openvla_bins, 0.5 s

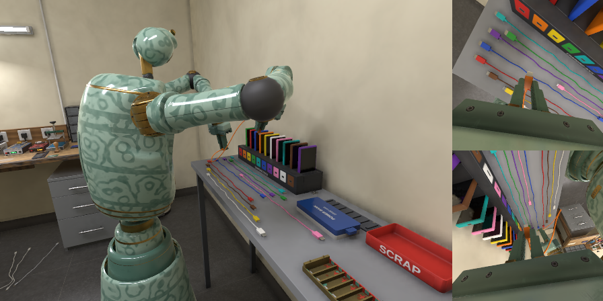R 125 -87 935, -18 64 74, -93 12 -34, 11. L -11 -17 1184, 20 90 38, 67 16 -72, 15. Base. Camera 406, -4 -96 -26

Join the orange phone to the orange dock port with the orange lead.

144 81 209 176 122 145 0 143 145 171 131 187 143 1 128 128 128
